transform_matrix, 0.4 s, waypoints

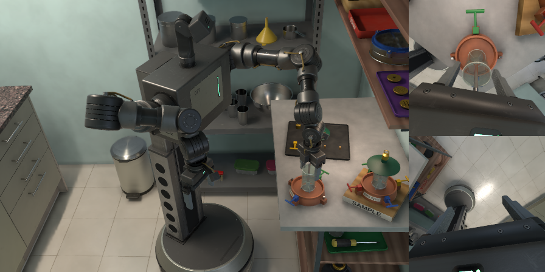R 376 -402 318, 0 0 -100, 0 -100 0, 110. L 566 57 126, 0 0 -100, 90 -44 0, 73. Base. Camera 1011 -1126 1321, -49 61 -62, 81 57 -9
right matrix: 1.000 -0.001 0.000 0.376 -0.001 -1.000 0.000 -0.402 0.000 0.000 -1.000 0.318; gripper: 0.110
left matrix: 0.436 0.900 -0.003 0.566 0.900 -0.436 -0.003 0.057 -0.004 -0.001 -1.000 0.126; gripper: 0.073
base: 0.000 0.000 0.000

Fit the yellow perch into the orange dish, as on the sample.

left matrix: 0.438 0.899 -0.002 0.566 0.899 -0.438 -0.003 0.057 -0.003 -0.001 -1.000 0.140
